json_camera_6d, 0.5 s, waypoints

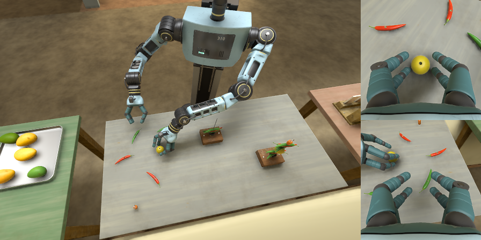R -232 4 891, 5 99 14, -100 5 -2, 38, tips 19 -27 131, 19 27 131, -19 27 131, -19 -27 131. L -106 150 875, -52 76 40, -65 -65 39, 44, tips 19 30 131, 19 -31 131, -19 -31 131, -19 31 131. Base. Camera 1719, 0 -52 -86
{"right": {"position": [-0.232, 0.004, 0.891], "rotation": [0.031, 0.138, -0.990, -0.998, 0.050, -0.024], "gripper": 0.038, "thumb": [0.019, -0.027, 0.131], "index": [0.019, 0.027, 0.131], "middle": [-0.019, 0.027, 0.131], "ring": [-0.019, -0.027, 0.131]}, "left": {"position": [-0.106, 0.150, 0.875], "rotation": [-0.558, 0.056, -0.828, -0.648, -0.653, 0.392], "gripper": 0.044, "thumb": [0.019, 0.030, 0.131], "index": [0.019, -0.031, 0.131], "middle": [-0.019, -0.031, 0.131], "ring": [-0.019, 0.031, 0.131]}, "base": [0.000, 0.000, 0.000]}

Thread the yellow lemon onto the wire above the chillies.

{"right": {"position": [-0.253, 0.054, 0.899], "rotation": [-0.205, 0.092, -0.974, -0.945, -0.278, 0.173], "gripper": 0.038, "thumb": [0.019, -0.027, 0.131], "index": [0.019, 0.027, 0.130], "middle": [-0.019, 0.027, 0.131], "ring": [-0.019, -0.027, 0.131]}, "left": {"position": [-0.106, 0.153, 0.881], "rotation": [-0.560, 0.053, -0.827, -0.642, -0.659, 0.392], "gripper": 0.026, "thumb": [0.019, 0.019, 0.131], "index": [0.019, -0.022, 0.131], "middle": [-0.019, -0.022, 0.131], "ring": [-0.019, 0.021, 0.131]}, "base": [0.000, 0.000, 0.000]}
